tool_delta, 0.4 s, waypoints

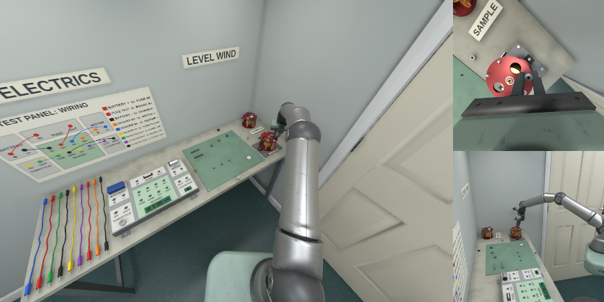R 323 617 755, 4 96 27, 99 0 -16, 16. Head 2 45. Camera 719, 0 71 70, 100 0 0

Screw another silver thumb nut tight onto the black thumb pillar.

R501500499475500590484 E498499
